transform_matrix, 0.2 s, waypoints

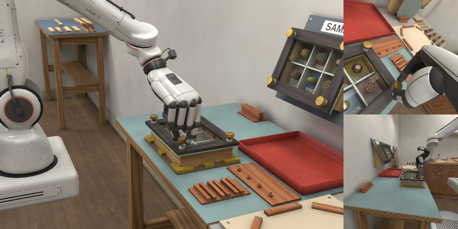R 469 -142 103, 0 -2 -100, 42 -91 2, 8, tips 22 47 176, 22 88 178, 9 64 89, -15 61 80, -31 59 72. Base. Camera 14 -1145 555, 37 87 -33, 92 -39 1
matrix: 0.906 0.423 -0.002 0.469 0.423 -0.906 -0.018 -0.142 -0.009 0.015 -1.000 0.103; gripper: 0.008; thumb: 0.022 0.047 0.176; index: 0.022 0.088 0.178; middle: 0.009 0.064 0.089; ring: -0.015 0.061 0.080; little: -0.031 0.059 0.072
base: 0.000 0.000 0.000

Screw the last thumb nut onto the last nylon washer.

matrix: 0.906 0.423 -0.001 0.468 0.423 -0.906 -0.022 -0.142 -0.010 0.019 -1.000 0.097; gripper: 0.000; thumb: 0.024 0.066 0.170; index: 0.025 0.070 0.172; ring: -0.015 0.061 0.079; little: -0.030 0.059 0.073
